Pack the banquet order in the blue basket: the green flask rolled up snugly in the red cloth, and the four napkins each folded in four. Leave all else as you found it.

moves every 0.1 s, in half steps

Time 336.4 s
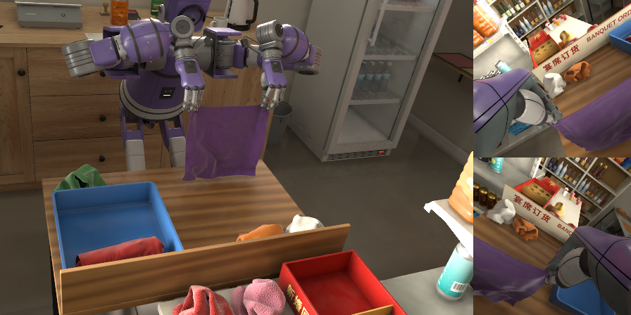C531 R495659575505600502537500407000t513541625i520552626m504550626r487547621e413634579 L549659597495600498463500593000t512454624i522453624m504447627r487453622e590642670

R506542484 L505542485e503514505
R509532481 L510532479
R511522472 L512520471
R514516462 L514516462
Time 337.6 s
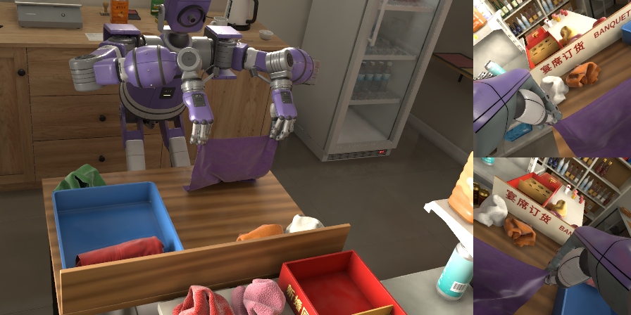C531 R504673553505600502537500407000t513541625i520552626m504550626r487547621e418643576 L558673575495600499463499593000t512453624i522454624m504447627r487453622e588649661

R514526462 L514526462
R514526462 L513526464
R513528464 L515526465e493508483
R515528465 L516528463e492502482
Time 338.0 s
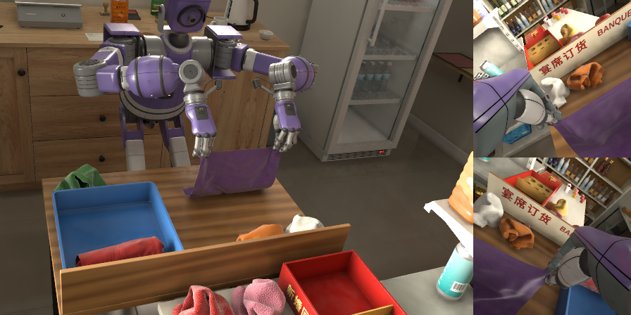C531 R507678545505600502537500407000t513541625i520552626m504550626r487547621e421646575 L561678567495600499463499593000t512453624i522454624m504447627r487453622e586651657

R513528466 L515526465e492506482
R513526466 L513528466
R515528465 L513530466
R515528465 L515528465
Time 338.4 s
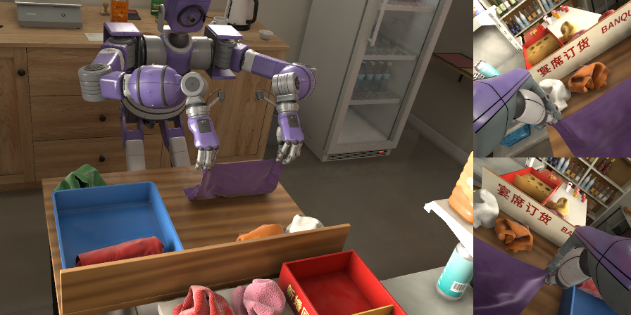C531 R509683538505600502537500407000t513541625i520552626m504550626r487547621e424649575 L564683561495600499463499593000t512453624i522454624m504447627r487453622e584653653

R515530465 L516528463
R514530462 L516528463
R516530463 L515530465
R515530465e517508502 L515532465
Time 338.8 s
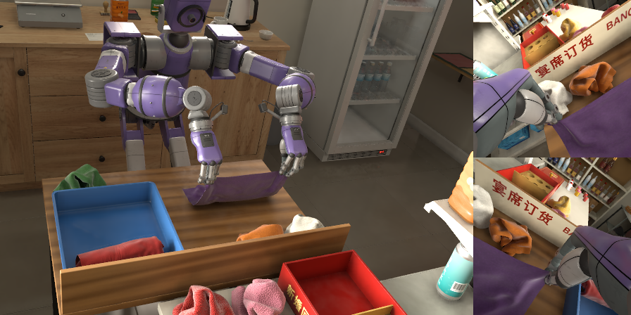C531 R513690530505600502537500407000t513541625i520552626m504550626r487547621e429652575 L567690552495600499463499593000t512453624i522454624m504447627r487453622e581656648

R512532468 L513532466
R511532472 L511534472
R510536477 L510536477
R509538481 L509538481
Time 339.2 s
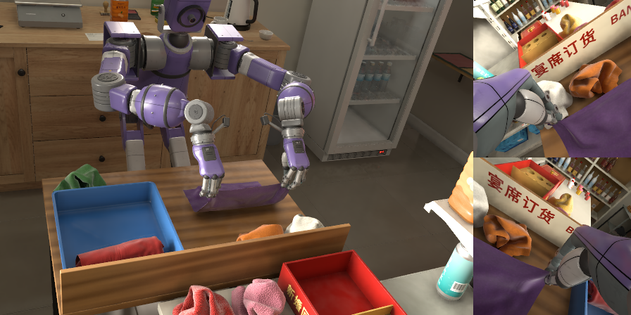C531 R515697525505600502537500407000t513541625i520552626m504550626r487547621e433655575 L569697547495600499463499593000t512453624i522454624m504447627r487453622e578659644

R506542484 L507542485e492514491
R505542488 L505542488e494512492
R502530494 L501528493
R500512497 L501512498
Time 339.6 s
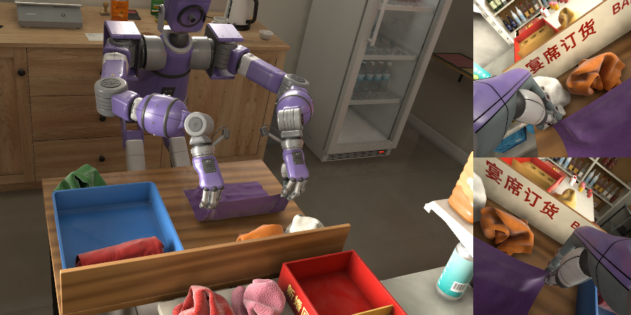C531 R516704523505600502537500407000t513541625i520552626m504550626r487547621e435659576 L570704545495600499463499593000t512453624i522454624m504447627r487453622e577661642

hold
hold
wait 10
R499500502 L499500502
R494494516497500500500 L493494518496500499500
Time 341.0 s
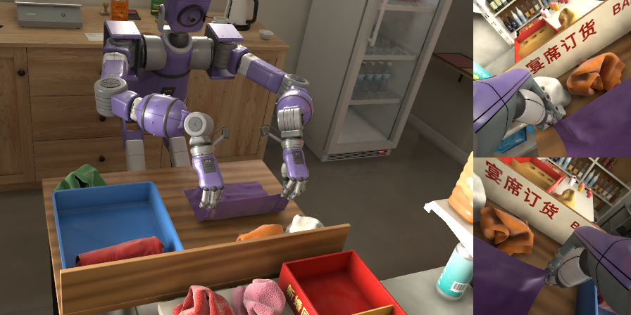C531 R516704523505600502537500407000t513541625i520552626m504550626r487547621e435659576 L570704545495600498463500593000t512453624i522454624m504447627r487453622e577661642

R488488532493500499500 L487488534494500498500
R485484542491500498500 L485486545493500496500
R483488541493500496500 L483488544493500496500
R484494539494500498500 L485492542493500496500
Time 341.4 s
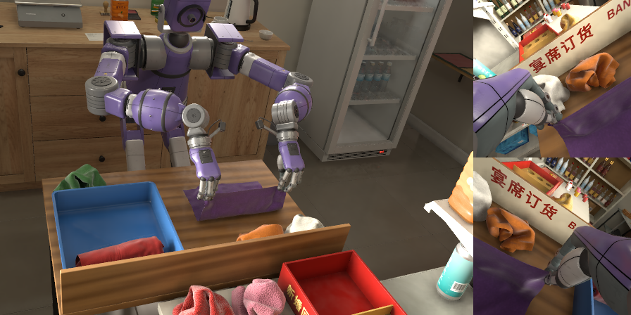C531 R513702529506600497537495407000t513541625i520552626m504550626r487547621e427659575 L568702551497600494463505593000t512453624i522454624m504447627r487453622e582662650

R486496538493500499500e467498501 L485496542494500495500
R486496538491500498500e470496501 L486498541494500495500
R486498538491500498500e473496500 L484498539493500496500
R484502539493500499500 L484500539493500496500
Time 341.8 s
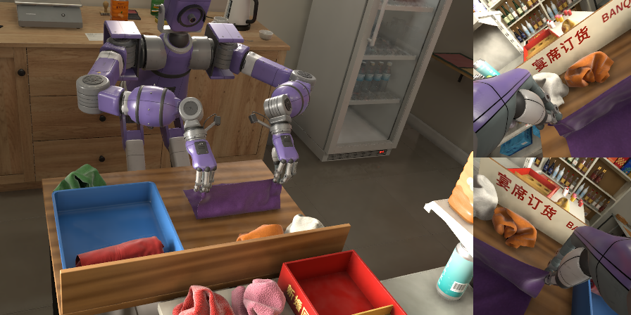C531 R510701537508599491537488408000t513541625i520552626m504549625r487547621e421658575 L564701560501599488463512592000t512453624i522454624m504447627r487453622e586663658

R486502538493500499500 L484502539493500496500
R485506535493500496500 L484508537493500496500e512500532
R484514537493500496500 L484514537493500496500
R484522537491500498500 L485520535491500498500
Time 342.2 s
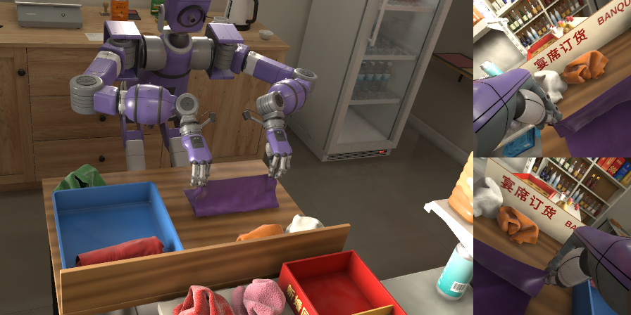C531 R507702545510598485537482409000t513541625i520552626m504549625r487547621e416660576 L561702568504598482463518591000t512453624i522454624m504447627r487453622e589663665

R485526535491500498500 L485526535491500498500
R487530534490500496500 L487530534491500498500
R487530534491500495500 L487530534493500496500
R487532534493500496500 L487532534493500496500
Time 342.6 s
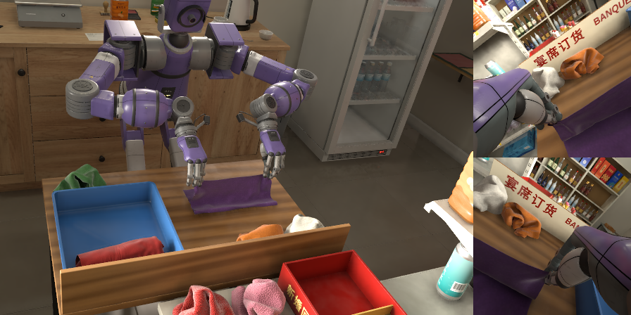C531 R504708552513597478536475410000t513541625i520552626m504549625r487547621e413665577 L558708575506597476463525590000t512453624i522454624m504447627r487453622e590667671

R485530532491500498500e488518505 L487530534493500496500
R487528531491500498500e490516505 L488530532491500498500
R488530532493500496500e495522506 L489530531491500498500
R489532531494500498500e495524506 L488532529493500496500
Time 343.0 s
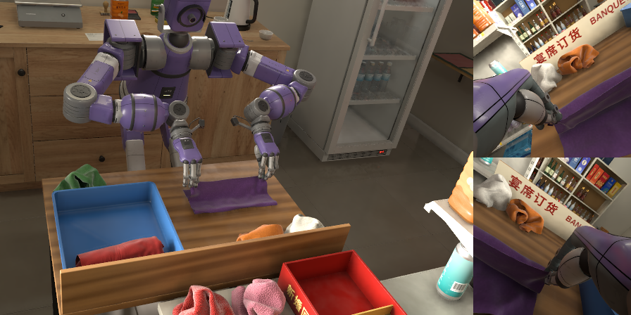C531 R501714558515595473535469412000t513541625i520552626m504549625r487547621e411669578 L556714581508595470464531588000t512453624i522454624m504447627r487453622e591670677

R491530526494500498500e495524506 L488528526493500496500
R491520516496500499500e496514505 L493520518
hold
hold
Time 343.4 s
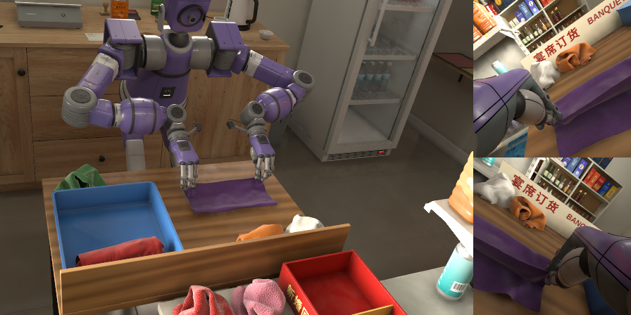C531 R500718562516594470535466413000t513541625i520551626m504549625r487547621e410672579 L554718585510594467465535587000t512453624i522454624m504447627r487453622e591672680

hold
hold
R498508509497500500500 L498508509497500497500
R494516516493500499500 L496516517495500496500
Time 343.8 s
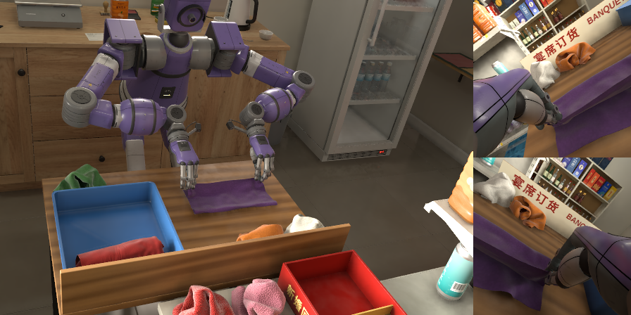C531 R500719563516594469535465413000t513541625i520551626m504549625r487547621e410673579 L554719586510593466465536587000t512453624i522454624m504447627r487453622e591673680

R493520520490502499500 L492520522495498493500
R492520522490502499500 L492520522495498493500
R493520520492502501500 L492520522492500493500
R491518519492500501500 L493518520494500495500
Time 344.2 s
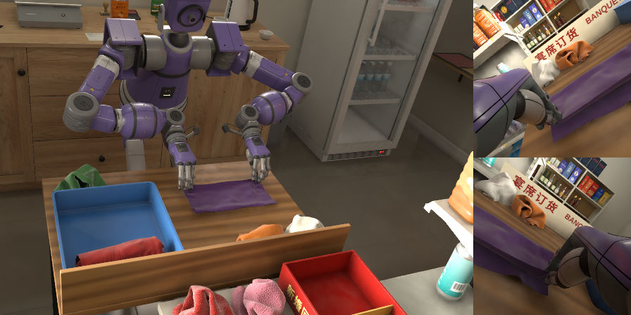C531 R498723567516591462534459415000t513541625i520551626m504549625r487547621e411677580 L552723590515591462466541585000t512453624i522454624m504447627r487453622e590676682

R495512512 L495512515
L499504504498500499500
hold
R500500500
hold
Ri500487495 Lt505483493
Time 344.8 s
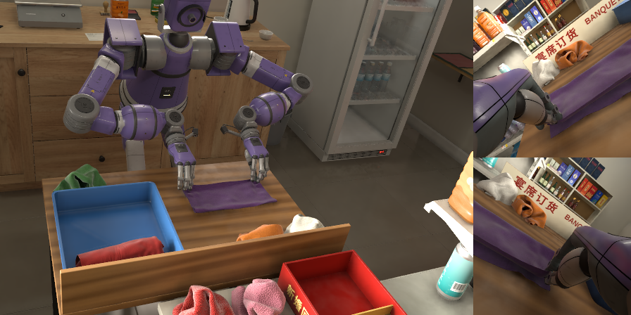C531 R498724568516591461534458416000t513541625i520551626m504549625r487547621e411679580 L552724591516591461466542584000t512453624i522454624m504447627r487453622e590677684

Rt503513495i501493497m500499499r500505501 Lt504491496i499503498m500505496r500496500
Rt502498498i501505500m500509500r500512501 Lt504506500i499492501m500495498r500489500
Rt501489499i500515501m500513500r500515501 Lt503517500i500486501m500488499r500484501
Rt501487500i500514500m500515500r501510499 Lt504519501i500480502m501489499r501490500
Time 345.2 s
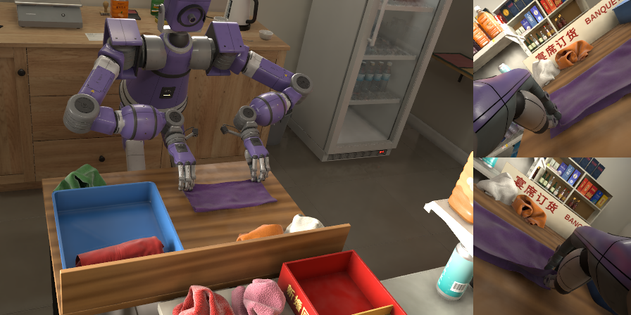C531 R498724568516591461534458416009t515535624i521560626m504559625r487560622e411679580 L552724591516591461466542584004t513462624i521448625m504439626r487440622e590677684

Ri500510499m500509500r500508499 Lt504518501i501480501m500492500r500492499
Ri500503499 Lt501506500i499491500m500497500
Rt500499500 Lm500500499
Ri500499500 Lm500501500
Lt500499500
hold
